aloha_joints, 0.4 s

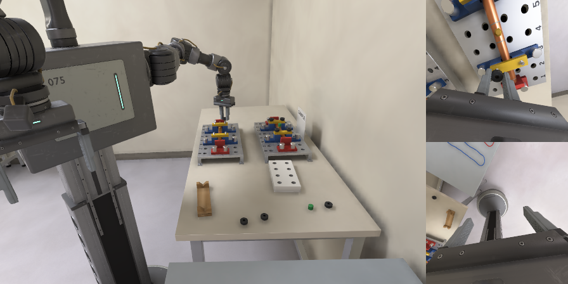R joints 119 27 -81 138 -84 33 -155, 352 -160 390, 0 0 -100, 0 -100 0, 110. L joints 85 137 -111 82 -67 7 136, -103 742 128, 0 0 -100, -98 -18 0, 25. Torso joints 856. Camera 801 -205 611, -66 61 -43, 70 71 -6
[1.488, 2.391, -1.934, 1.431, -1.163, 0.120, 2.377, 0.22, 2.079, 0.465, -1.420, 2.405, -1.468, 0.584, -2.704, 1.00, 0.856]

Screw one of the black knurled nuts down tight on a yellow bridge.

[1.510, 2.384, -1.962, 1.415, -1.149, 0.113, 2.368, 0.00, 2.079, 0.465, -1.420, 2.405, -1.468, 0.584, -2.704, 1.00, 0.856]
